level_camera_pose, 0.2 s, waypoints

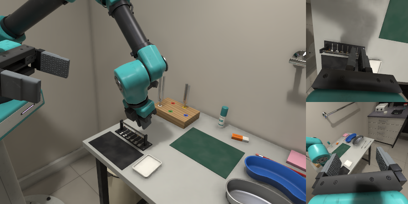R -172 141 332, 97 23 -6, -6 0 -100, 94. L -7 396 586, 23 94 25, 74 0 -67, 11. Camera 480, 3 47 88, 100 -6 0
R457535333597523494494500400094 L498599396523594525574500433011

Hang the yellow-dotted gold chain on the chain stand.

L492594394522594525574500433011
